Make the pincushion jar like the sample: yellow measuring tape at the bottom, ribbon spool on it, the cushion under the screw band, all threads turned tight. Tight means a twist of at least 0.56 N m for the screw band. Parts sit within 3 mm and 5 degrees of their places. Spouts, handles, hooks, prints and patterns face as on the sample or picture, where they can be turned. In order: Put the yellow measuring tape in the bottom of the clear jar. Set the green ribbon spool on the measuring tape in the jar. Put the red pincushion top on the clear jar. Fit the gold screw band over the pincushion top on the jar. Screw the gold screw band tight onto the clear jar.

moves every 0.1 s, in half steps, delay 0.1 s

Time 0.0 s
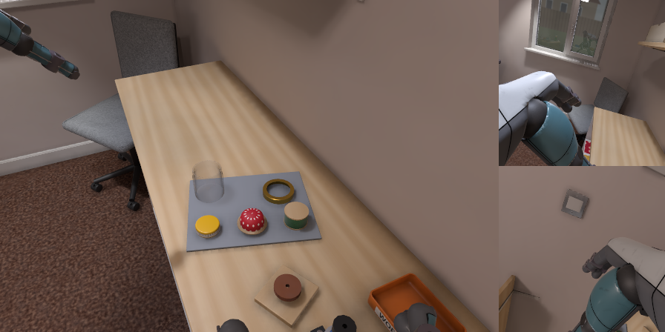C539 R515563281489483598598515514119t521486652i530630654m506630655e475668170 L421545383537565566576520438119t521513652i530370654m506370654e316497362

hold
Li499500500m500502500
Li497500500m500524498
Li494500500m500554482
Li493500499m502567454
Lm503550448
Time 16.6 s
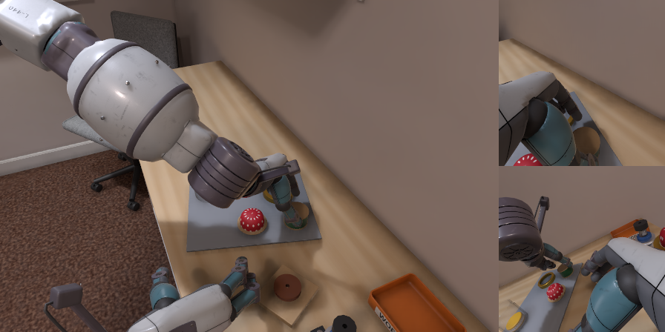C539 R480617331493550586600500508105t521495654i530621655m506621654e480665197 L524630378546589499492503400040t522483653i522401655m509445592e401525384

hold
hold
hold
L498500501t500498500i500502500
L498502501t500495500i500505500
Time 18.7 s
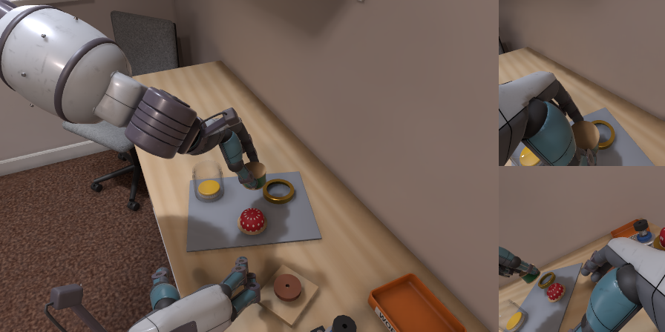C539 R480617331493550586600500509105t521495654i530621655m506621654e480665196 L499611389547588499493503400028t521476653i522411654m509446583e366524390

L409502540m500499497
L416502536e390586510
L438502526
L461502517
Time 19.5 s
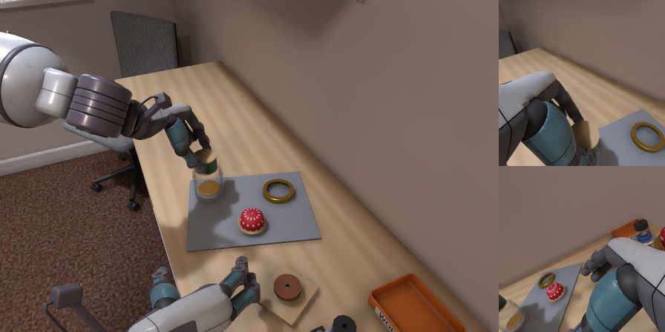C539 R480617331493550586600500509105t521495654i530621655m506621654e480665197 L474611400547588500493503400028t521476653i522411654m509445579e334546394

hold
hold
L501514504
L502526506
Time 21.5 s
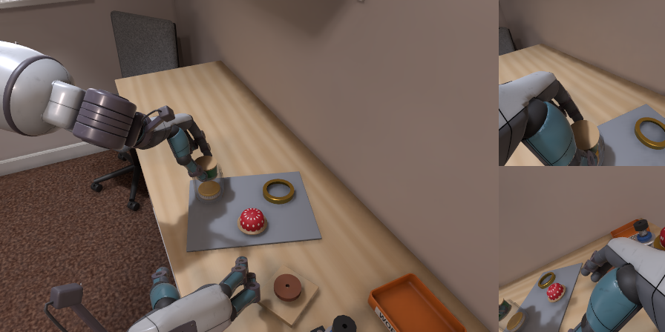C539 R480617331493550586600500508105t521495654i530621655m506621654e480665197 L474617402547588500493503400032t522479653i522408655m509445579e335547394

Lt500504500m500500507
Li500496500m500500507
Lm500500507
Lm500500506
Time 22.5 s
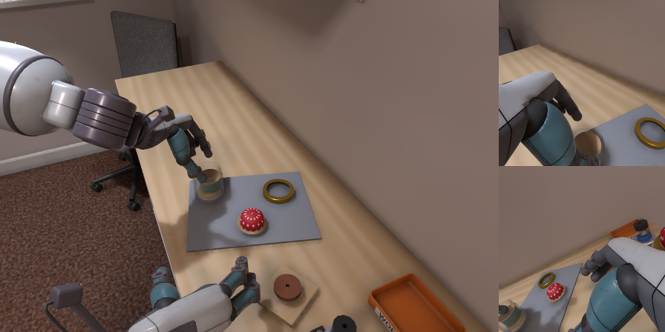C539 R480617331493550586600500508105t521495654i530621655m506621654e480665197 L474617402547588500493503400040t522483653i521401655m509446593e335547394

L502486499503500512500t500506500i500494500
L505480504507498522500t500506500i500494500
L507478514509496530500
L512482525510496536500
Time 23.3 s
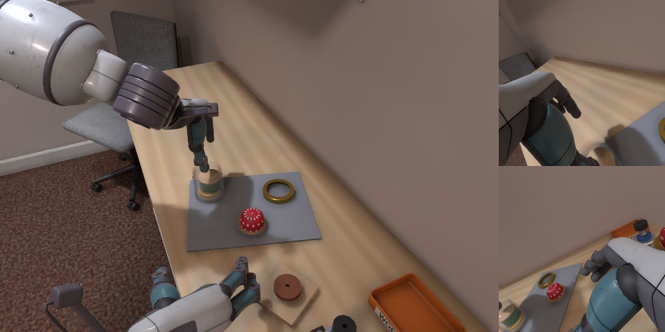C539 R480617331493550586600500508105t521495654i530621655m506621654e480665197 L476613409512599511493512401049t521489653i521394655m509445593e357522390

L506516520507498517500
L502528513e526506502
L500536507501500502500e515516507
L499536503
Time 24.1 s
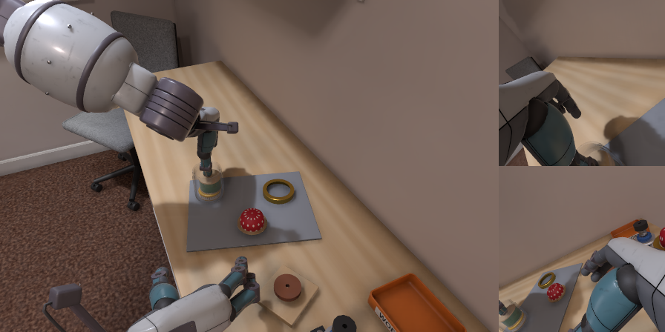C539 R480617330493550586600500508105t521495654i530621655m506621654e480665197 L477620413501599515493515401048t521488653i521394655m509445593e370520388

L496512505t501502500
L495512506t501503500
L492512506
L492512506
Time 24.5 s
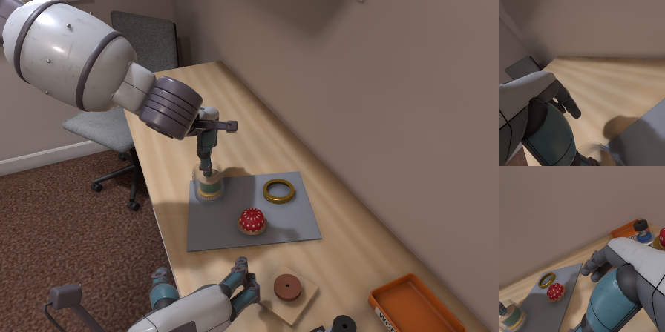C539 R480617330493550586600500508105t521495654i530621655m506621654e480665197 L477620413502599514493514401049t522490653i521394655m509445593e369520388

L493512507
L493506507
L493496505t497500500
L497490502
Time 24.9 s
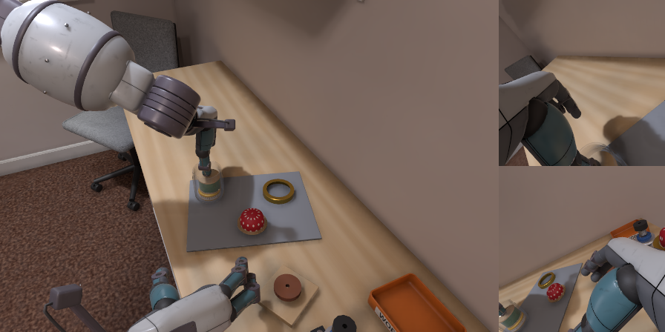C539 R480617330493550586600500508105t521495654i530621655m506621654e480665197 L476620414501599514493514401051t523491653i521394655m509445593e368521389

hold
Lt500499500
hold
hold
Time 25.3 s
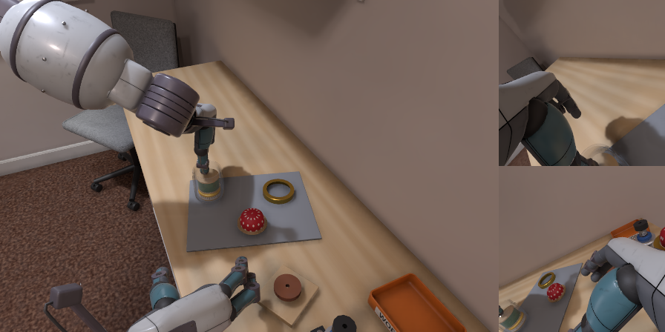C539 R480617331493550586600500508105t521495654i530621655m506621654e480665197 L475619414501599515493515401050t521491653i521394655m509445593e367520388

L501504502
L504506502502500499500
L503506501
L502506499
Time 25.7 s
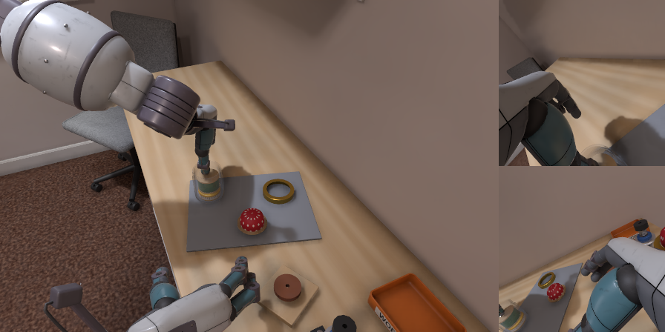C539 R480617331493550586600500508105t521495654i530621655m506621654e480665197 L476620415502599516493516402050t521490653i521394655m509445593e368520388

L500504500
L500504500
L501504497
L501504494
L500504493
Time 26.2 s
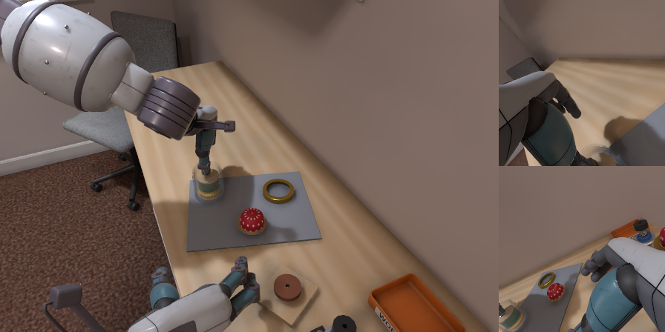C539 R480617331493550586600500508105t521495654i530621655m506621654e480665197 L476620414502599515493516401049t521489653i521394655m509445593e368520388

L500502493t501501501
L499498496
L502492499
hold
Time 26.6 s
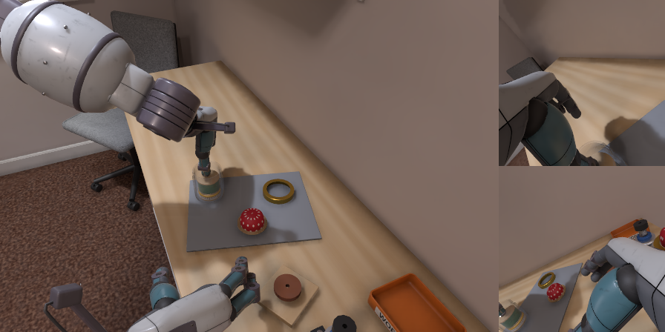C539 R480617331493550586600500508105t521495654i530621655m506621654e480665197 L476620413502599515493516401049t521489654i521394655m509445593e368520388

hold
Lt500500499
hold
hold
L500502500501500502500
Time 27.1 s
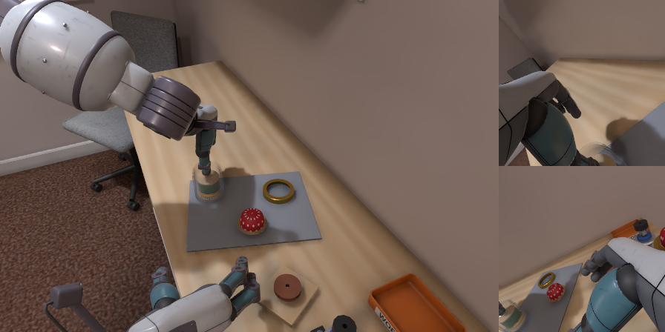C539 R480617331493550586600500508105t521495654i530621655m506621654e480665197 L476619413502599516493516402049t522490653i521394655m509445593e368519388

L501506497
L501512497
L502514499
L500512500
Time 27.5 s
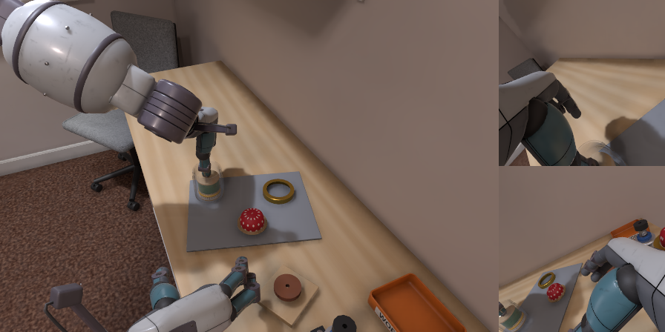C539 R480617331493550586600500508105t521495654i530621655m506621654e480665197 L476620412501599516493516402049t521489653i521394655m509445593e370519388

L499512503t500501501
L499512506
L497512507
L497512509
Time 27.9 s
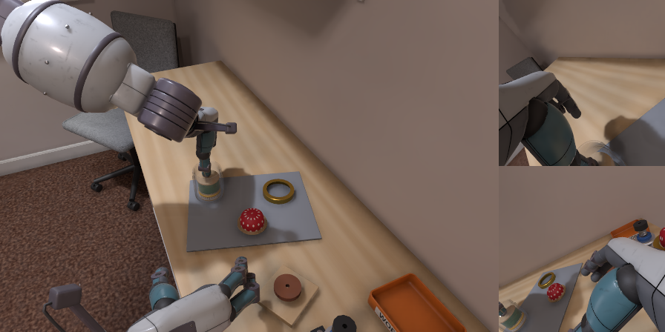C539 R480617330493550586600500508105t521495654i530621655m506621654e480665197 L476620413501599515493515401049t521489653i521394655m509445593e369519388

L495512511
L495512511
L497512509t500499500
L497502507t499497500
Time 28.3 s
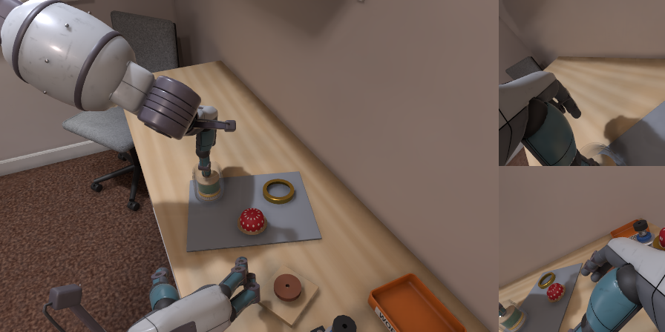C539 R480617330493550586600500508105t521495654i530621655m506621654e480665197 L476620414501599515493515401052t522493654i521394655m509445593e368520388

L497494507e500502500
L498492504t499496500
Lt500499500
L501498497500500500500
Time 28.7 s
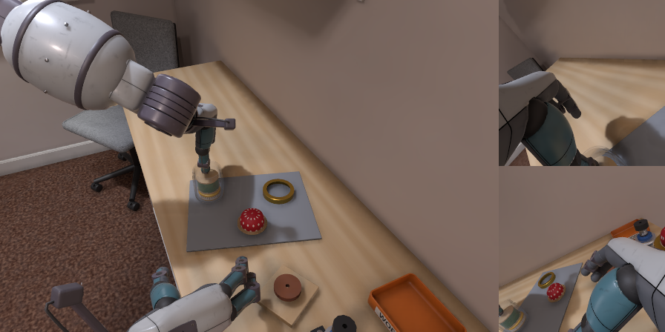C539 R480617331493550586600500509105t521495654i530621655m506621654e480665197 L476619415501599516493516402049t521489654i521394655m509445593e368520388

hold
hold
L501504494
L502506489
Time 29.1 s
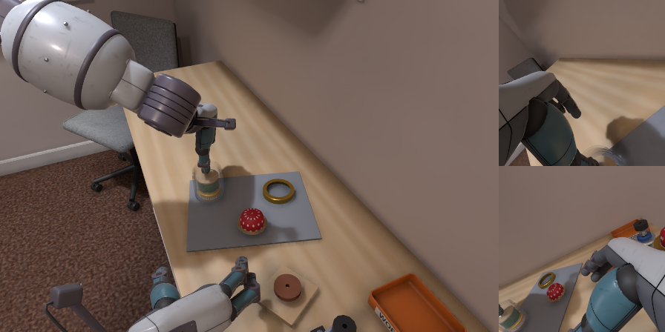C539 R480617331493550586600500508105t521495654i530621655m506621654e480665197 L476619415501599516493516401049t521489654i521394655m509445593e368520388

L503512491
L502514496
L500514500
hold
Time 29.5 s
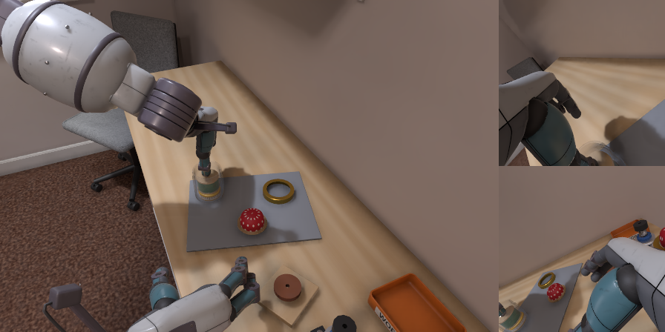C539 R480617330493550586600500508105t521495654i530621655m506621654e480665197 L476620413501599515493515401048t521488653i521394655m509445593e369520388

L499512506t501502500
L498512508503498501500t501503500
L498512508
L498510508
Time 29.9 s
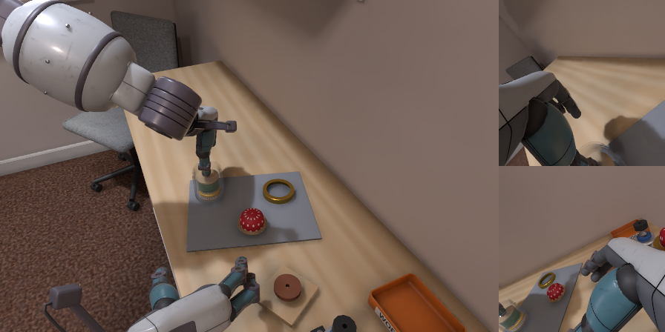C539 R480617330493550586600500508105t521495654i530621655m506621654e480665197 L476620413501599515493515401050t521490653i521394655m509445593e369520388

L497502507t502501500
L498494504
L499492503t501499500
hold
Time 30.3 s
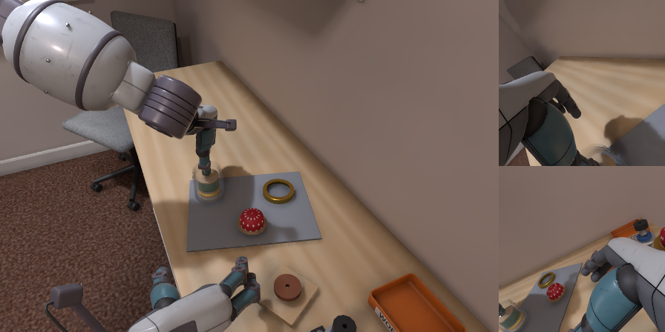C539 R480617331493550586600500508105t521495654i530621655m506621654e480665197 L476620414501599515494515401051t522491653i521394655m509445593e368520388

Lt499499500
Lt499499500
hold
L500502500500502500500
L499504498
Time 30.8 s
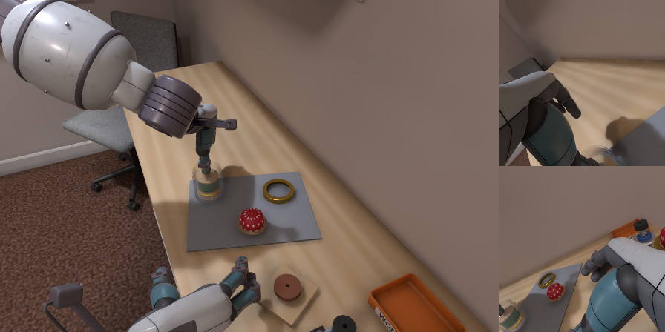C539 R480617331493550586600500508105t521495654i530621655m506621654e480665197 L476619414501599516494516401050t521491653i521394655m509445593e368519388

L499506498
L500508500
hold
hold
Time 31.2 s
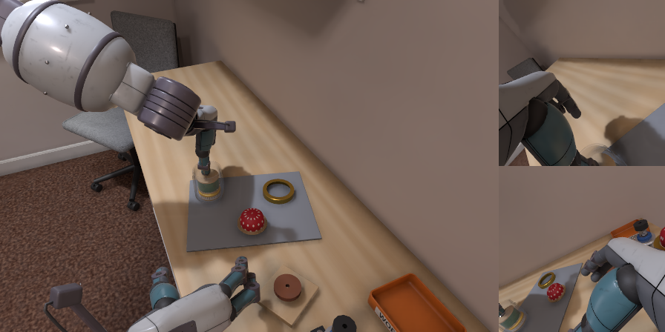C539 R480617331493550586600500508105t521495654i530621655m506621654e480665197 L476620414501599516493516402050t521490653i521394655m509445593e368520388

L501504497
L502504496
L503504493
L503502493
L502498496t501501500
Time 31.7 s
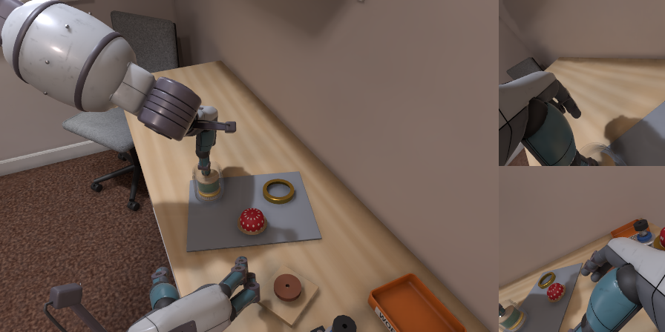C539 R480617331493550586600500508105t521495654i530621655m506621654e480665197 L476620413501599515493515401049t521489653i521394655m509445593e369520388

L500492500
hold
hold
hold
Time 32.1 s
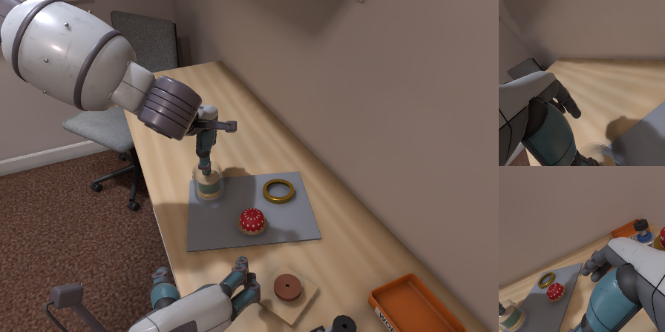C539 R480617331493550586600500508105t521495654i530621655m506621654e480665197 L476619413501599516493516402049t521490653i521394655m509445593e369519388

hold
L502502499
L501506497
L501512497
L500516500
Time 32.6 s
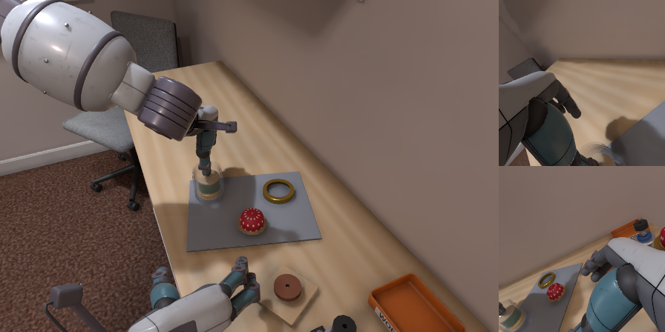C539 R480617331493550586600500508105t521495654i530621655m506621654e480665197 L476620413501599516493516402049t521490653i521394655m509445593e369519388

L500512500
hold
L499512506
L497512509
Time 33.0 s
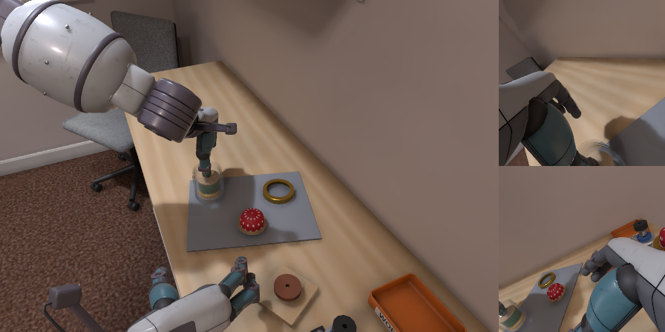C539 R480617330493550586600500508105t521495654i530621655m506621654e480665197 L477620412501599515493515401048t521489653i521394655m509445593e369519388

L495512513
L495510513
L497502509t500499501
L497492507e496502501
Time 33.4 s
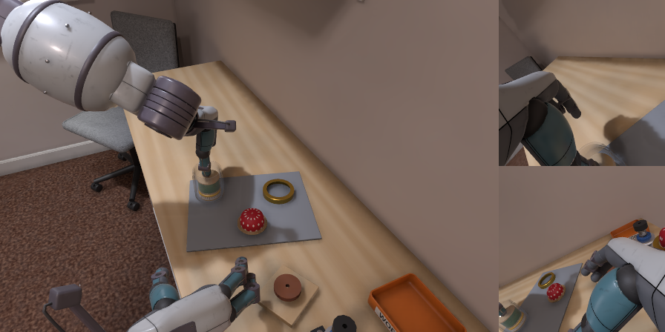C539 R480617330493550586600500508105t521495654i530621655m506621654e480665197 L476620414501599514493514401052t522492653i521394655m509445593e368520388

L499492503t499498501
L499494498
L499498498t500499500
hold
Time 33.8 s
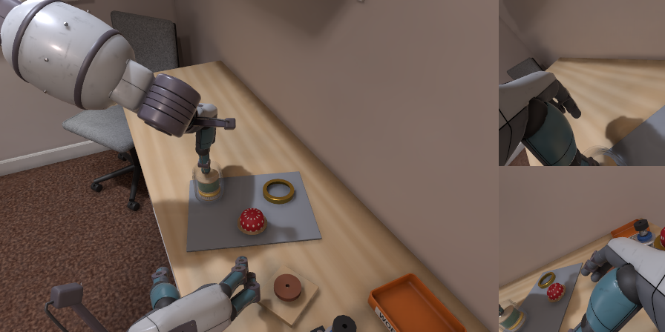C539 R480617331493550586600500508105t521495654i530621655m506621654e480665197 L476619415501599515493516401050t521490654i521394655m509445593e368520388

Lt500500499
L500504500
L502506499
L502508499
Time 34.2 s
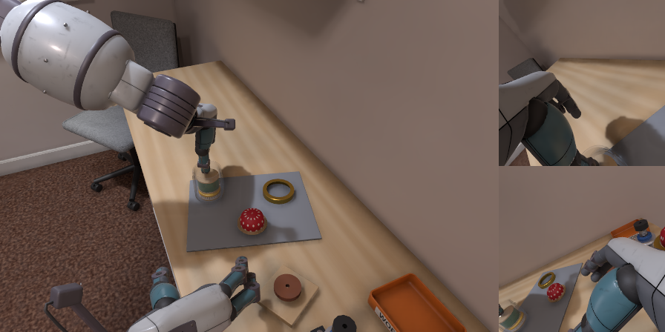C539 R480617331493550586600500508105t521495654i530621655m506621654e480665197 L476619415501599516493516402049t521490653i521394655m509445593e368520388

L500506500
L500504500
hold
L501504497
L501504494
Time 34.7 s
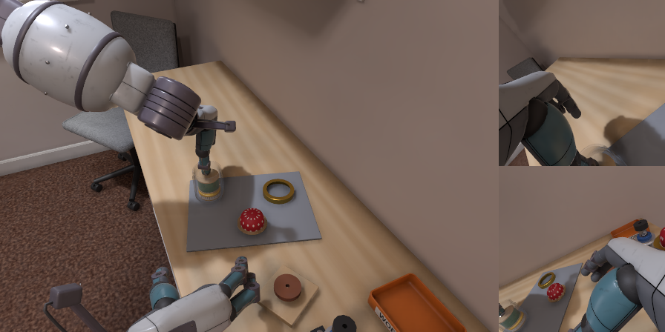C539 R480617331493550586600500508105t521495654i530621655m506621654e480665197 L476620414501599516493516401049t521490653i521394655m509445593e368520388

L503504493
L503502493t500501501
L501498494t500502501
L501492497
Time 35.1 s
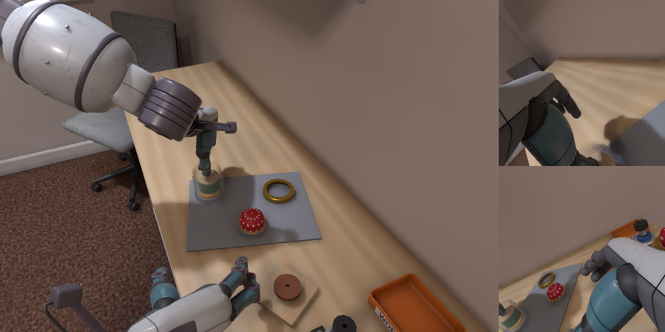C539 R480617331493550586600500508105t521495654i530621655m506621654e480665197 L476620413501599515493515401048t521489653i521394655m509445593e369520388

hold
hold
Lt500499499
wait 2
L500502500
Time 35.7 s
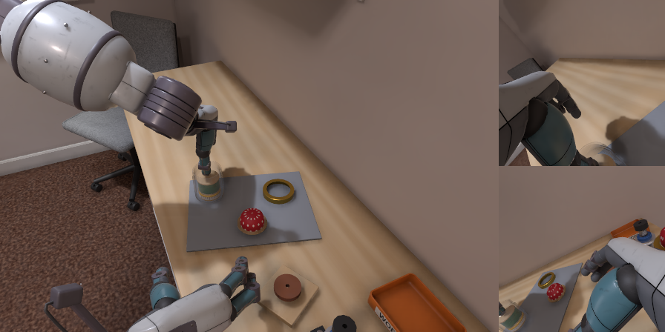C539 R480617331493550586600500508105t521495654i530621655m506621654e480665197 L476619413501599516493516402049t521489653i521394655m509445593e369519388

L501504497
L501510497
L502514499
L501512502
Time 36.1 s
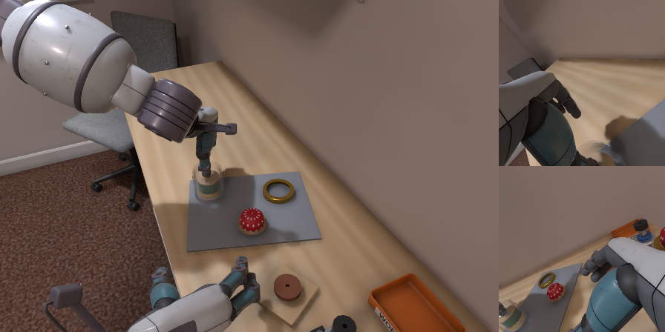C539 R480617331493550586600500508105t521495654i530621655m506621654e480665197 L477620412501599516493516402049t521489653i521394655m509445593e369519388

hold
L499512506t501501501
L497510507
L497510509t502501501
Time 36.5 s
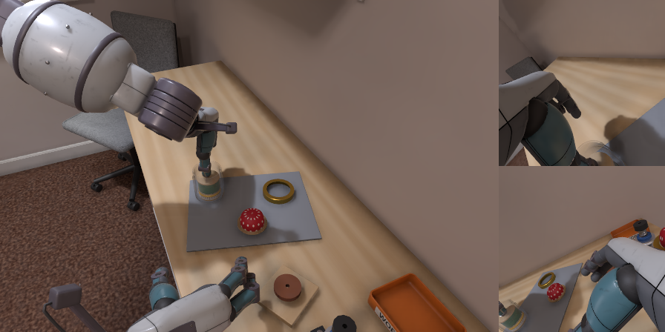C539 R480617330493550586600500508105t521495654i530621655m506621654e480665197 L477620413501599515493515401049t520490653i521394655m509445593e369520388

L495512511503498501500
L495512511
L497510509
L498502508t500497500
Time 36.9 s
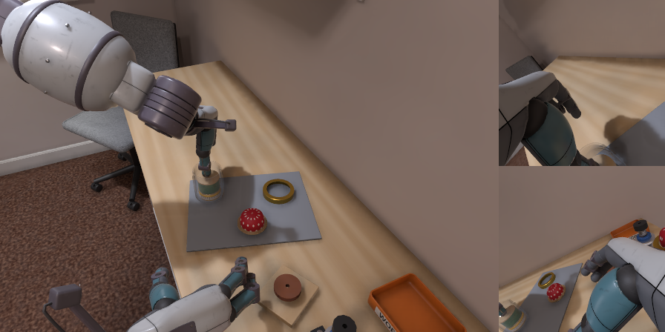C539 R480617330493550586600500508105t521495654i530621655m506621654e480665197 L476620414502599514493514401053t522493653i521394655m509445593e368520388

L499492506t500496500
L498492501t500497500
L499492498
Lt499500500
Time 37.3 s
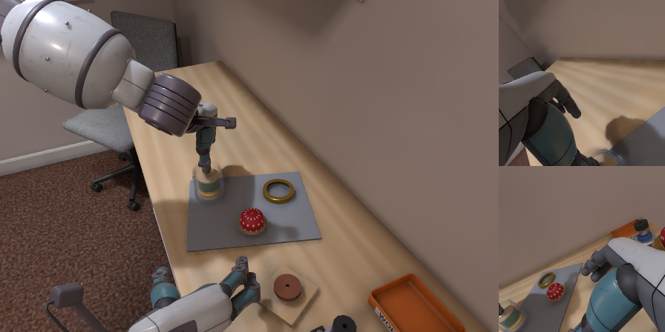C539 R480617331493550586600500508105t521495654i530621655m506621654e480665197 L476619415501599515493515401049t522489653i521394655m509445593e368520388

hold
L500502500
L502506499
L502508499500502500500
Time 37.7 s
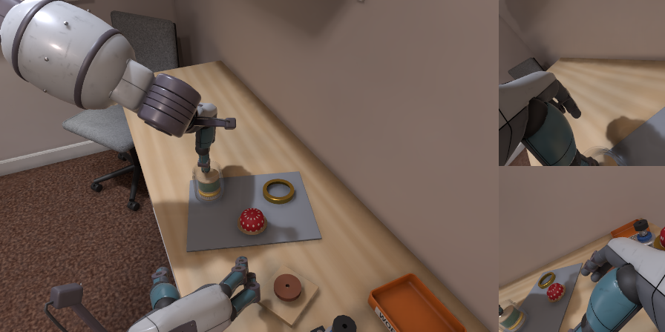C539 R480617331493550586600500508105t521495654i530621655m506621654e480665197 L476619415501599516493516401049t521489653i521394655m509445593e368519388

L502510499
L500508500
hold
L500506500
L501506497
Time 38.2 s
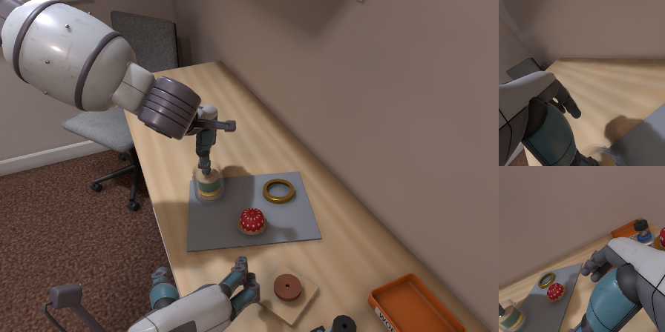C539 R480617331493550586600500508105t521495654i530621655m506621654e480665197 L476620414501599515493515401048t521489653i521394655m509445593e368520388

L501506494t501502500
L500504493
L500504493
L501500494t501503500
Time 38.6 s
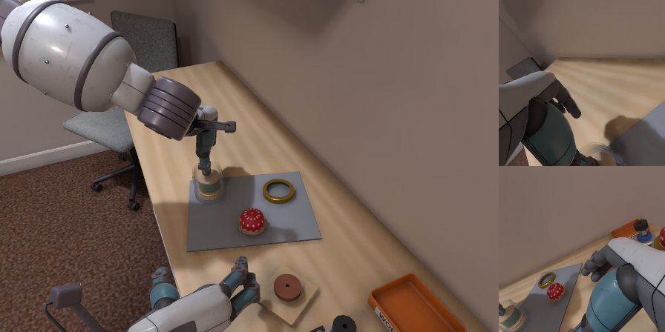C539 R480617331493550586600500508105t521495654i530621655m506621654e480665197 L476620413501599515493515401048t521488653i521394655m509445593e369520388

L501494497t500504500
hold
Lt500501500
Lt500499500
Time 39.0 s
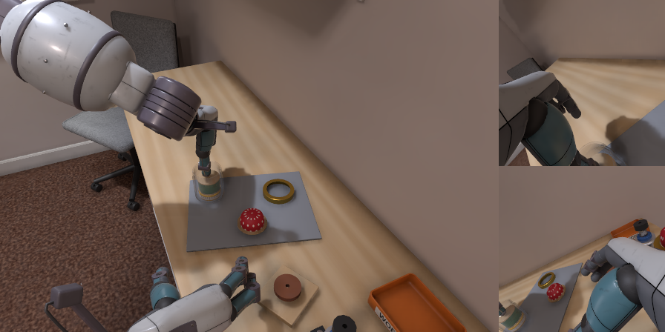C539 R480617331493550586600500508105t521495654i530621655m506621654e480665197 L476619413501599516493516402051t522492653i521394655m509445593e369519388

Lt500498500
hold
L502502499
L502504499
L502508499
L503508501
L500510500
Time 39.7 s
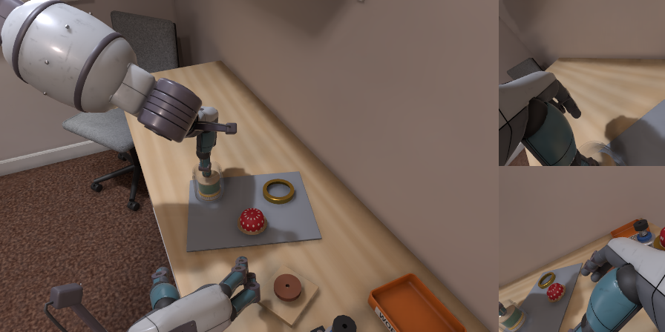C539 R480617331493550586600500508105t521495654i530621655m506621654e480665197 L477620413501599516493516402050t521490653i521394655m509445593e369519388

L498514501
L499514503e501508504
L499512506t501501500e503510505
hold
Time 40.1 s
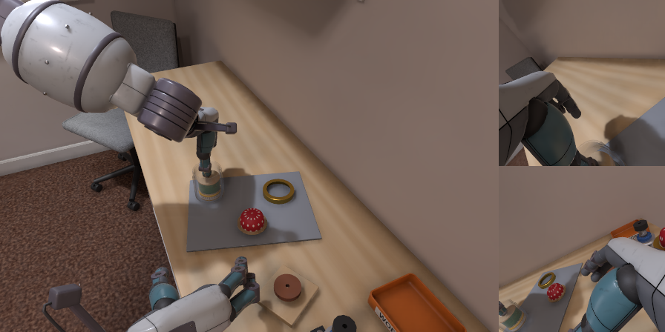C539 R480617330493550586600500508105t521495654i530621655m506621654e480665197 L477620412502599515492515401048t521489653i521394655m509445593e369520388

L498512504t501501500
L498512504
L497512507t501500500
hold
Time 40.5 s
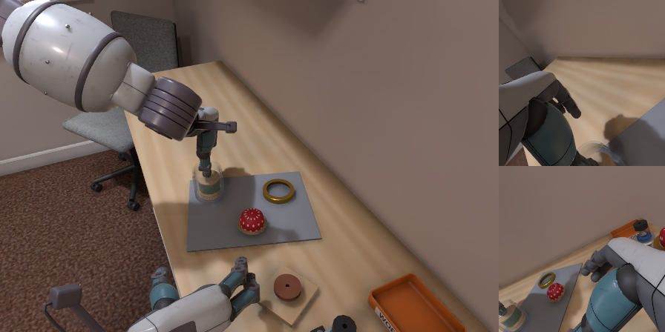C539 R480617330493550586600500508105t521495654i530621655m506621654e480665196 L477620413502599514492515401050t521490653i521394655m509445593e369520389

L496512505
L496512505
L497512507t501498501
L497512507t500497501
